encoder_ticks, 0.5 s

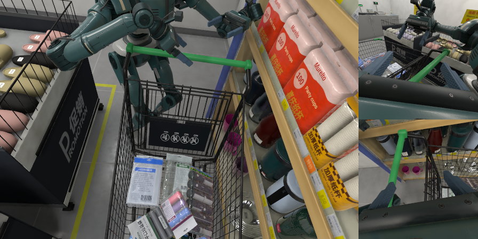R joints 75 66 -47 127 -84 67 7, 427 -152 1131, 45 61 -65, 81 -58 1, 110. L joints 50 30 -22 104 -61 77 -47, 421 54 1161, -16 -97 -15, -98 18 -12, 110. Torso joints 377. Camera 855 -695 1601, -37 50 -79, 70 70 12
2899,2794,1509,3489,1096,2816,2124,110,2614,2393,1796,3229,1355,2922,1513,110,377

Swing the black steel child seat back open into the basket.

3055,2845,1243,3456,1143,2778,2115,110,2614,2396,1793,3229,1357,2920,1510,110,378
